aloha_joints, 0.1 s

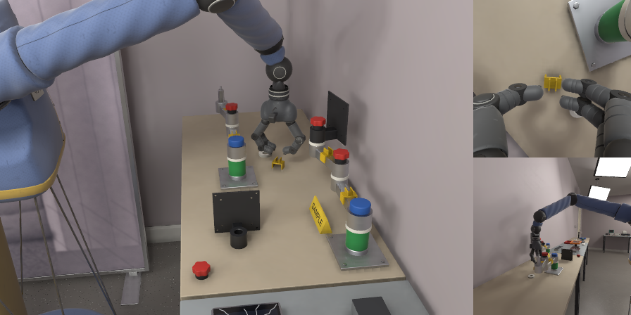R joints 114 14 -127 93 -58 21 21, 817 -26 56, 0 0 -100, -83 55 0, 26, tips 0 -25 158, 15 24 160, -15 23 160. Torso joints 652. Base. Camera 447 -1354 712, 16 88 -44, 98 -19 -3
[1.984, 0.250, -2.215, 1.627, -1.011, 0.365, 0.364, 0.17, 0.000, -0.025, 0.158, 0.015, 0.024, 0.160, -0.015, 0.023, 0.160, 0.652, 0.000, 0.000, 0.000]

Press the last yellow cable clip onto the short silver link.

[1.983, 0.252, -2.215, 1.629, -1.010, 0.359, 0.368, 0.17, 0.000, -0.025, 0.158, 0.015, 0.024, 0.160, -0.015, 0.023, 0.160, 0.652, 0.000, 0.000, 0.000]
